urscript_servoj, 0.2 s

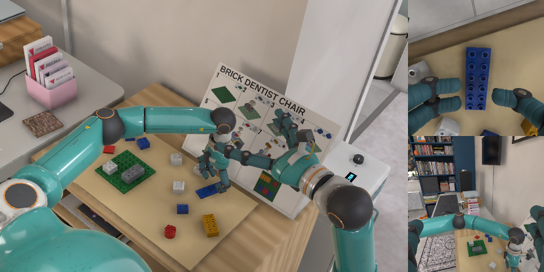R joints 95 49 24 125 100 -86 108, 389 -118 502, 31 95 -7, 95 -31 3, 126, tips 0 -75 146, 12 74 147, -12 74 147. L joints 113 38 -71 65 -93 90 -64, 625 65 40, -1 -1 -100, -44 -90 1, 32, tips 0 26 129, 12 -23 129, -12 -23 129. Torso joints 329. Base. Camera -302 -397 1140, 65 36 -67, 55 -83 9
servoj([1.6497, 0.8595, 0.4157, 2.1838, 1.7485, -1.5063, 1.8901]) # right
rq_move(0) # right
set_thumb([0.000, -0.075, 0.146]) # right
set_index([0.012, 0.074, 0.147]) # right
set_middle([-0.012, 0.074, 0.147]) # right
servoj([1.9765, 0.6712, -1.2415, 1.1410, -1.6156, 1.5779, -1.1229]) # left
rq_move(191) # left
set_thumb([0.000, 0.026, 0.129]) # left
set_index([0.012, -0.023, 0.129]) # left
set_middle([-0.012, -0.023, 0.129]) # left
set_torso([0.329])
set_base([0.000, 0.000, 0.0000])

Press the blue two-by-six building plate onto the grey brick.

servoj([1.9763, 0.6705, -1.2413, 1.1387, -1.6152, 1.5785, -1.1250]) # left
rq_move(172) # left
set_thumb([0.000, 0.029, 0.129]) # left
set_index([0.012, -0.029, 0.130]) # left
set_middle([-0.012, -0.029, 0.130]) # left
set_base([0.000, 0.000, -0.0004])
